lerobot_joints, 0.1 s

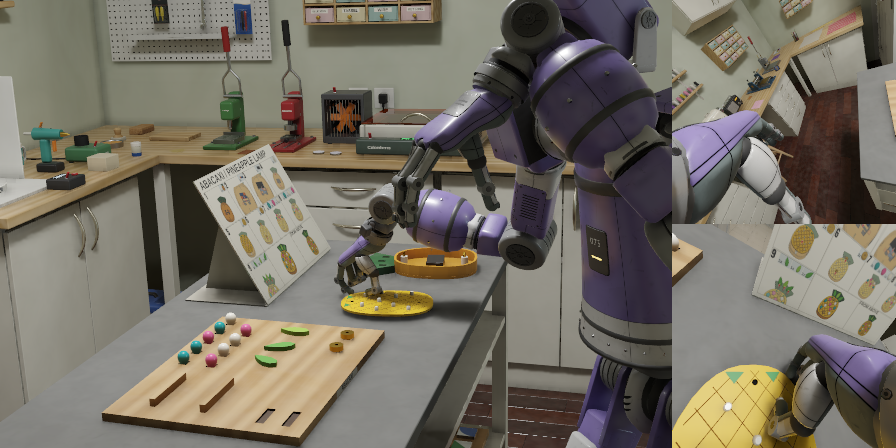R joints -7 25 55 98 22 -78 18, 189 -613 870, -7 15 -99, 45 -88 -16, 21, tips 17 21 107, 17 70 108, 6 45 64, -10 43 58. L joints 89 52 -34 119 70 -113 48, 427 234 1281, 0 0 -100, -100 0 0, 96, tips 15 12 123, 21 -106 124, 4 -106 125, -13 -107 122. Torso joints 519. Base. Camera 954 1235 1569, -35 -90 -26, -93 37 -4
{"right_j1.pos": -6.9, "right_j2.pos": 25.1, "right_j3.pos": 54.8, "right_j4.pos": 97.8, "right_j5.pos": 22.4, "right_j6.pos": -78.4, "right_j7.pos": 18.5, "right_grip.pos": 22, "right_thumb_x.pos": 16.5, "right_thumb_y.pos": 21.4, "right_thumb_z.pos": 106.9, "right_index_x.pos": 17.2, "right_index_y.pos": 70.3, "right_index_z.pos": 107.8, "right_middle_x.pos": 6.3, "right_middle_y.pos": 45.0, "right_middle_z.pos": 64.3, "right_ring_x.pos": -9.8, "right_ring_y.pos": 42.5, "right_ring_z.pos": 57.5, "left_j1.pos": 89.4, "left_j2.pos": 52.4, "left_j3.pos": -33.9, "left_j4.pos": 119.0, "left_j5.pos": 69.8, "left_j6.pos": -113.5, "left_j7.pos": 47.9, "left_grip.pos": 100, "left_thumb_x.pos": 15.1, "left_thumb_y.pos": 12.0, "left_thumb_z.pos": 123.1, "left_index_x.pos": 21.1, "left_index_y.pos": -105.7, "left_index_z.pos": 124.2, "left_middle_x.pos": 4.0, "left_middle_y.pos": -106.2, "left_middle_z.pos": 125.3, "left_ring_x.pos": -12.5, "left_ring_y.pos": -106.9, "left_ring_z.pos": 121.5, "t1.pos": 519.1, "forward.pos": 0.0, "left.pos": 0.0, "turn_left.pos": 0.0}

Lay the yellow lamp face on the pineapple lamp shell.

{"right_j1.pos": -8.3, "right_j2.pos": 27.7, "right_j3.pos": 58.4, "right_j4.pos": 100.9, "right_j5.pos": 25.4, "right_j6.pos": -83.7, "right_j7.pos": 18.0, "right_grip.pos": 6, "right_thumb_x.pos": 17.6, "right_thumb_y.pos": 33.4, "right_thumb_z.pos": 102.8, "right_index_x.pos": 19.0, "right_index_y.pos": 57.4, "right_index_z.pos": 102.8, "right_middle_x.pos": 6.3, "right_middle_y.pos": 44.8, "right_middle_z.pos": 63.1, "right_ring_x.pos": -9.8, "right_ring_y.pos": 42.5, "right_ring_z.pos": 57.5, "left_j1.pos": 89.4, "left_j2.pos": 52.4, "left_j3.pos": -33.9, "left_j4.pos": 119.1, "left_j5.pos": 69.8, "left_j6.pos": -113.5, "left_j7.pos": 47.9, "left_grip.pos": 100, "left_thumb_x.pos": 15.1, "left_thumb_y.pos": 12.0, "left_thumb_z.pos": 123.1, "left_index_x.pos": 21.1, "left_index_y.pos": -105.7, "left_index_z.pos": 124.2, "left_middle_x.pos": 4.0, "left_middle_y.pos": -106.2, "left_middle_z.pos": 125.3, "left_ring_x.pos": -12.5, "left_ring_y.pos": -106.9, "left_ring_z.pos": 121.5, "t1.pos": 519.2, "forward.pos": -0.1, "left.pos": -0.2, "turn_left.pos": 0.0}
